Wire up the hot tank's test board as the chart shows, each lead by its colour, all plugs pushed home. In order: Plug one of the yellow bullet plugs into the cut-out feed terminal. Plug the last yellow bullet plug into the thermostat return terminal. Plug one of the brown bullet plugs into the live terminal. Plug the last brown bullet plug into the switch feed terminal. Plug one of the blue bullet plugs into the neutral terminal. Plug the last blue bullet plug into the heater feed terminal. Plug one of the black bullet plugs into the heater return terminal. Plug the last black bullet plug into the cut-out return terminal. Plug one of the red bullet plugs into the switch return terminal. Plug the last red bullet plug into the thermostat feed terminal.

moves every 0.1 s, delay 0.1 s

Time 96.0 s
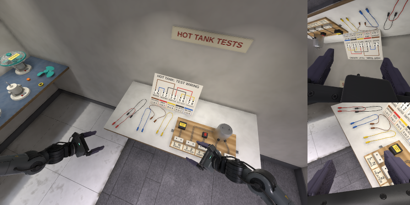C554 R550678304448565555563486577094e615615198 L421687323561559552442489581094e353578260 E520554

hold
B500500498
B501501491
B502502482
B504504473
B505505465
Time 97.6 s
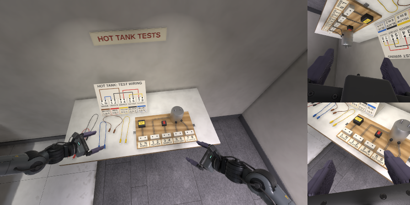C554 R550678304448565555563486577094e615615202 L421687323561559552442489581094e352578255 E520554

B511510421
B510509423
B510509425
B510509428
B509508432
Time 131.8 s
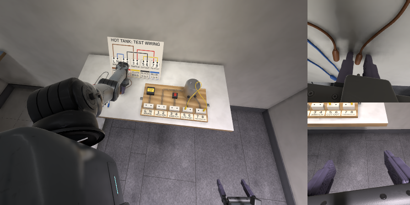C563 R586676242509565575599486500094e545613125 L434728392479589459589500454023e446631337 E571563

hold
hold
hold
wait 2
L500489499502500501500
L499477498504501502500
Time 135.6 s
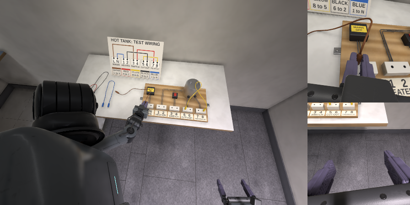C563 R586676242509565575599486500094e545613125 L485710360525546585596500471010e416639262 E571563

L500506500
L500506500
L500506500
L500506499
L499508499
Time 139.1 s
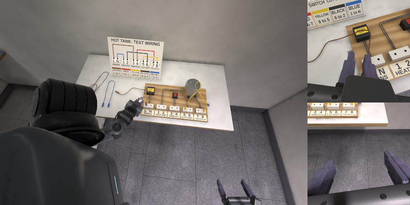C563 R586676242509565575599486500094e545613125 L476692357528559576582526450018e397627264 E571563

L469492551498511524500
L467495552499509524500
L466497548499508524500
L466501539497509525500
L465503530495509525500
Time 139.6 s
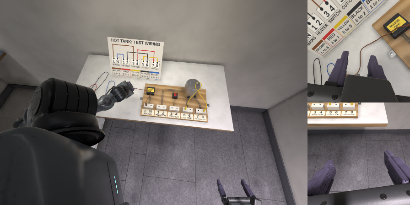C563 R586676242509565575599486500094e545613125 L459687383512571570551556434040e386620290 E571563

L465506518494509523500
L467511507492510522500
L469515501490511521500
L471517498488512519500
L474519496486514518500
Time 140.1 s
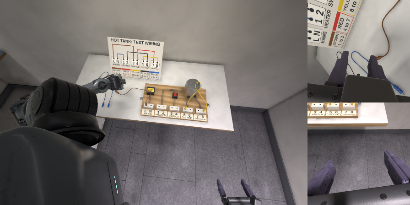C563 R586676241509565575599486500094e545613125 L440692392491580559509560421040e383613303 E571563

L478522497485515516500
L482524500484515515500
L485524503484516514500
L487525505484516512500
L488527505483517511500
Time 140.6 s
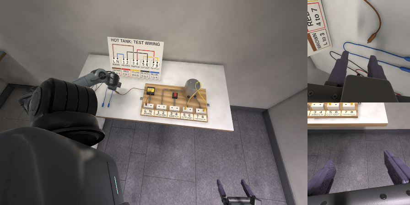C563 R586676241509565575599486500094e545613125 L428704392479589540468532411040e388614313 E571563

L490527505484516510500
L492526505486515508500
L494519503490511505500
L497508501
hold
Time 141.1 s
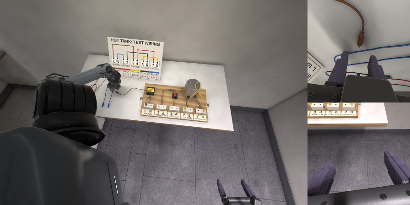C563 R586676242509565575599486500094e545613125 L423718395472593523442502419040e398615329 E571563

L500500499500500500500
hold
hold
L504503499501499503483
L508508497503498505500
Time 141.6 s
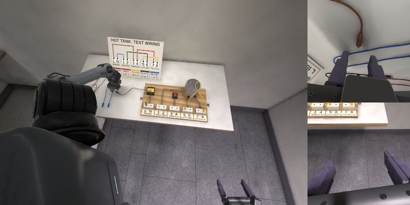C563 R586676242509565575599486500094e545613125 L422719394471593521440500420040e398615329 E571563

L510512496505498506500
L508514495504498506500
L505513497
L502512500501499501500
L500510501
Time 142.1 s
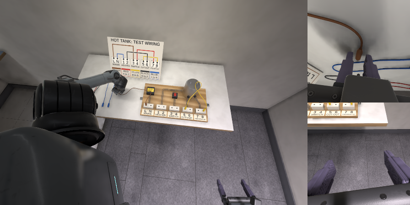C563 R587676242509565575599486500094e545613125 L427725393463589525443500418023e404619330 E571563

L500507500
hold
L499501500
hold
L499501500500500500477
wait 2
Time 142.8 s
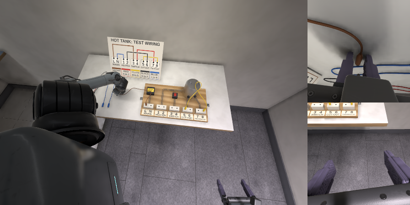C563 R586676242509565575599486500094e545613125 L427728393463589526443500418023e405620330 E571563

hold
hold
hold
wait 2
L504488499501500499500
L509474499503499497500
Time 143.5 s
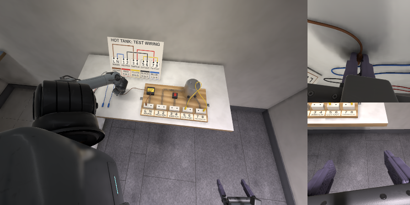C563 R586676242509565575599486500094e545613125 L427728393463589526443500418010e405620330 E571563

L518463498507497492500
L527457496511494487500
L534458494513492483500
L540463493513490479500
L544470491511489477500
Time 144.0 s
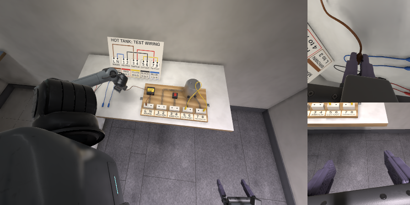C563 R586676242509565575599486500094e545613125 L438708391477590537452523415010e394616322 E571563

L545477489508489476500
L545483488506489476500
L545487487505488476500
L545491487504488476500
L543493487503487476500
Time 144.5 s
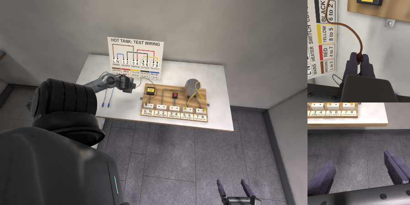C563 R586676242509565575599486500094e545613125 L463696385507587549489550414010e391620308 E571563

L542493487502487476500
L542494486502487477500
L541496486501486478500
L541497486501485478500
L541497486501485478500
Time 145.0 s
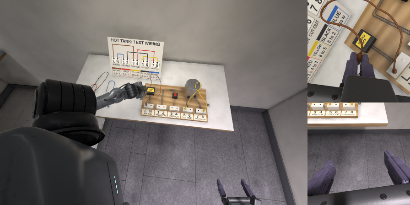C563 R586676242509565575599486500094e545613125 L484693378529577556530549418010e397630296 E571563

L541498485501484478500
L541500485501483479500
L542501483501483479500
L543503481502483480500
L542508479502482481500
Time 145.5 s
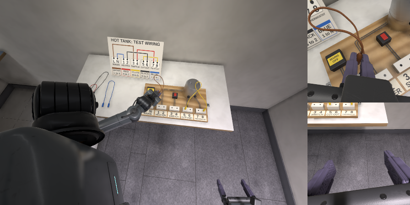C563 R586676242509565575599486500094e545613125 L510692368539560569573525437010e416642281 E571563

L539514478502483482500
L534519478502486485500
L525523481502490490500
L517524487501494495500
L509523493500498498500
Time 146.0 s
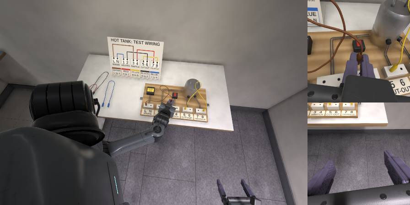C563 R587676241509565575599486500094e545613125 L530701357534546582592502461010e442647267 E571563

L503519497
L500511499
L500504500
hold
hold
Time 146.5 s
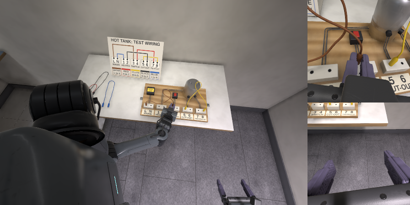C563 R586676241509565575599486500094e545613125 L532709355533545583593500463010e447648267 E571563

hold
hold
L500505500
L499510500
L499509500
L500507500
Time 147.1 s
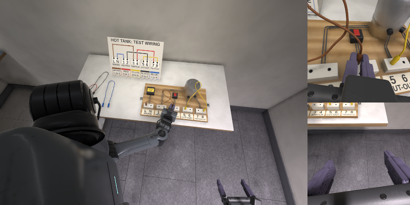C563 R586676242509565575599486500094e545613125 L532711355533545583593500463010e448648268 E571563

L501506500
L500506500
L499507499
L498508499
L496510498
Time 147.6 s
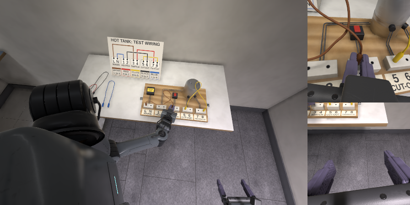C563 R586676242509565575599486500094e545613125 L532714355533545583593500463010e449648269 E571563

L495513497
L494514496
L493513495
L493514495
L493513495
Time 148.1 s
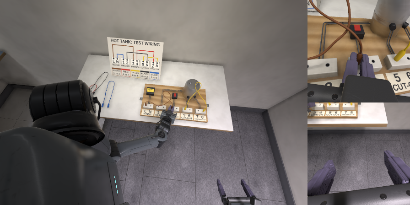C563 R587676242509565575599486500094e545613125 L532716354534542584593499462010e449648269 E571563

L495510496
L496506498
L498503499
L499500500
L500499500
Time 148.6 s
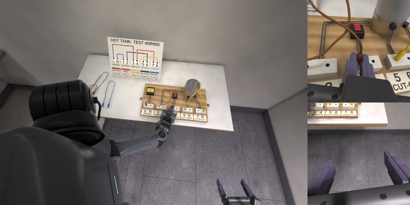C563 R587676242509565575599486500094e545613125 L532716355534544583593500462010e450648269 E571563

hold
hold
L499499500500500500510
L499499500500500500508
hold
hold
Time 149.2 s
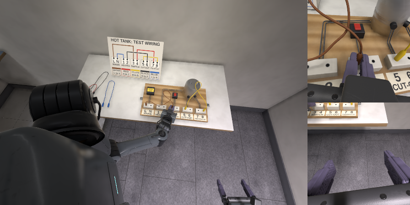C563 R587676241509565575599486500094e545613125 L532716355533545583593500463011e450648269 E571563

hold
hold
L498495496
L494486488
L489475484497502498500e466497495
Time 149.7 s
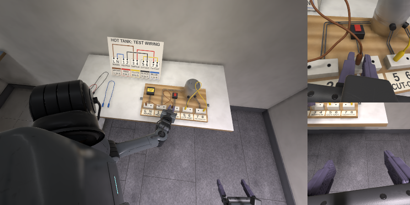C563 R587676242509565575599486500094e545613125 L532714354533545583593500463018e449648268 E571563

L485463485493507494500e445493501
L476457492490511491500e433487503
L467458500487512491500e428480510
L460466512486510494522
L455477526486507496500
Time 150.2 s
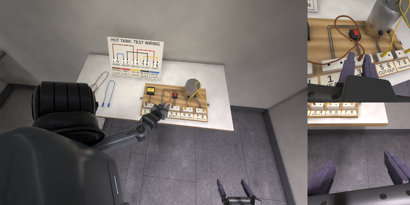C563 R586676241509565575599486500094e545613125 L518693349551554567585481451018e419642268 E571563

L454487535486504498500
L453493540487501501500
L453497542487498502500
L452499541487496502500
L449500535485495504500
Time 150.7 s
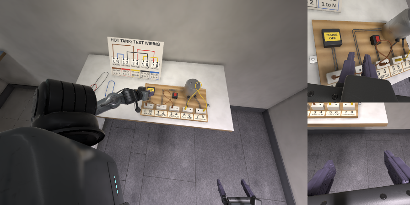C563 R586676241509565575599486500094e545613125 L492687370553569550584469455018e395629288 E571563

L444502527483494505500e481474533
L440505515482494505500e481472525
L438507500481495506500e487482510
L437510487480496507500e495494498
L439514477479497509500e498498496
